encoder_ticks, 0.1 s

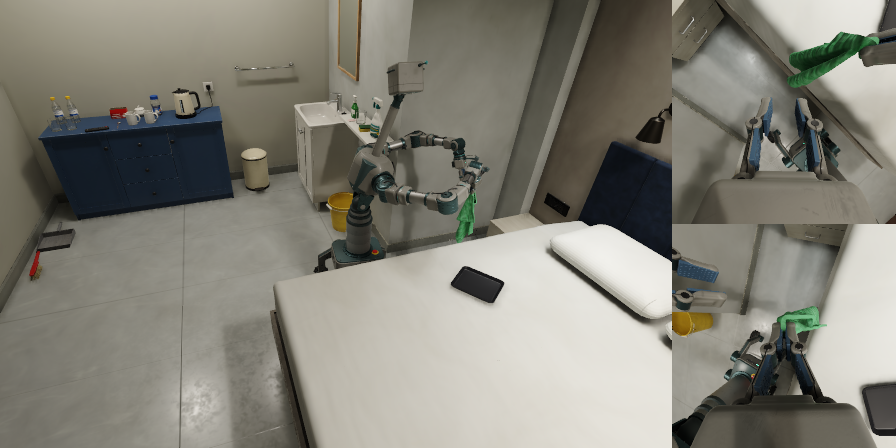R joints 126 55 -92 102 105 -70 24, 596 -201 887, 30 40 -87, 44 -86 -24, 2. L joints 117 14 -81 80 95 -79 29, 609 -71 880, 18 -36 -92, -65 -74 16, 30. Torso joints 133. Base. Camera -490 -1933 1956, 15 81 -57, 98 -17 0
3477,2678,996,3214,3242,1255,2320,2,3376,2202,1128,2959,3124,1152,2375,30,133,0,0,2048

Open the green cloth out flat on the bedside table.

3490,2665,994,3187,3247,1227,2371,0,3364,2209,1111,3063,3018,1239,2467,30,133,0,0,2048
